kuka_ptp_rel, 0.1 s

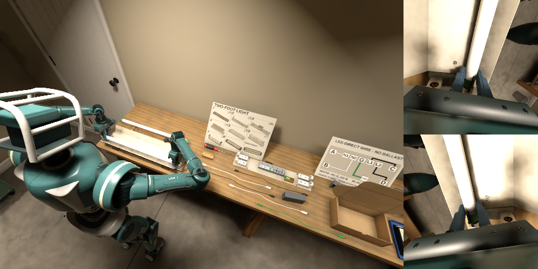R joints 60 51 -75 102 -97 91 -40, 394 -228 67, -23 7 -97, 97 -1 -23, 25. L joints 80 60 -102 98 -86 79 -53, 399 305 68, -24 -8 -97, -97 1 24, 25. Torso joints 490. Base. Camera -117 -601 1050, 61 23 -76, 37 -93 1

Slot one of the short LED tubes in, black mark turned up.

R: PTP_REL {A1 0.33, A2 -1.78, A3 -0.17, A4 -3.69, A5 2.33, A6 2.40, A7 -1.43}
R: GRIP(0.0)
L: PTP_REL {A1 -0.45, A2 -1.84, A3 0.10, A4 -3.82, A5 2.63, A6 2.59, A7 -2.10}
L: GRIP(0.0)
